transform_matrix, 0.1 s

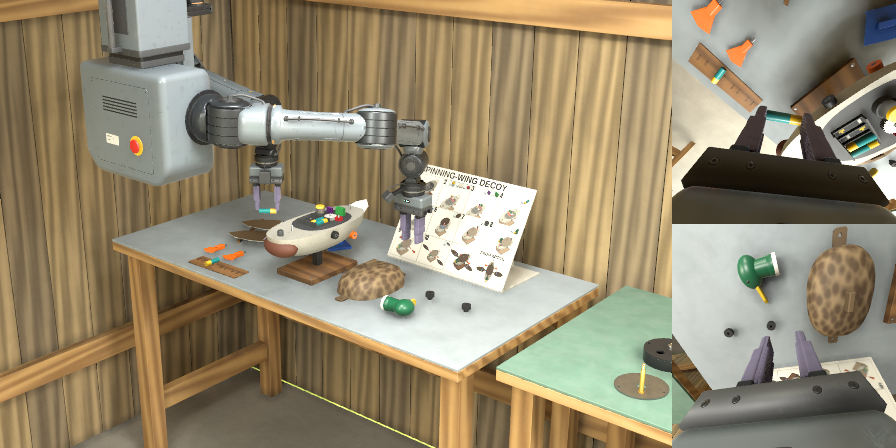R 537 -400 981, 0 0 -100, 0 100 0, 33. L 448 66 992, -1 0 -100, 61 -79 -1, 48. Base. Camera -1512 -1988 1941, 70 63 -34, 67 -74 -1
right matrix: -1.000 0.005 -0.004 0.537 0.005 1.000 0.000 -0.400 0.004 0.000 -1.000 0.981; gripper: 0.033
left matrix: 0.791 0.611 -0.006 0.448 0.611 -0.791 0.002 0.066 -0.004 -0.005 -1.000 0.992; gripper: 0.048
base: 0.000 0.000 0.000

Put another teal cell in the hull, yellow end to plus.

right matrix: -1.000 0.005 -0.002 0.537 0.005 1.000 0.000 -0.400 0.002 0.000 -1.000 0.982
left matrix: 0.585 0.811 -0.006 0.462 0.811 -0.585 0.000 0.040 -0.004 -0.005 -1.000 1.005; gripper: 0.038
